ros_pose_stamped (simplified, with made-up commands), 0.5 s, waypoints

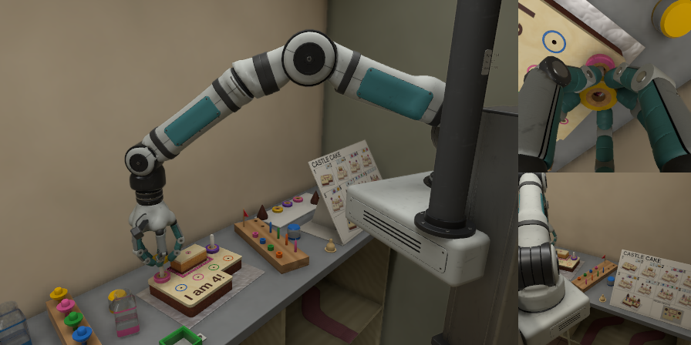R 386 592 967, 0 0 -100, 98 19 0, 31, tips 0 -19 146, 13 -4 146, 12 16 146, -19 26 147, -31 -10 146. Camera -439 674 1441, 87 -37 -31, -40 -92 -1
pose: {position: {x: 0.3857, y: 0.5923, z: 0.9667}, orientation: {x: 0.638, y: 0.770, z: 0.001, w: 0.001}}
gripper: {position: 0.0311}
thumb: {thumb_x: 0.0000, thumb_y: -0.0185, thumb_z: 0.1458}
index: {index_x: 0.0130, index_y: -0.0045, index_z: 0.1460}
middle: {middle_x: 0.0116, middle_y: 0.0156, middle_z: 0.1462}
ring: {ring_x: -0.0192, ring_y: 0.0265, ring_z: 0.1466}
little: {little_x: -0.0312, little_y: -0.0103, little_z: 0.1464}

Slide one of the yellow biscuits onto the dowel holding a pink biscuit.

pose: {position: {x: 0.3859, y: 0.5926, z: 0.9303}, orientation: {x: 0.644, y: 0.765, z: 0.001, w: 0.001}}
gripper: {position: 0.0161}
thumb: {thumb_x: -0.0010, thumb_y: -0.0124, thumb_z: 0.1427}
index: {index_x: 0.0040, index_y: -0.0033, index_z: 0.1410}
middle: {middle_x: 0.0035, middle_y: 0.0094, middle_z: 0.1419}
ring: {ring_x: -0.0110, ring_y: 0.0153, ring_z: 0.1408}
little: {little_x: -0.0192, little_y: -0.0045, little_z: 0.1414}
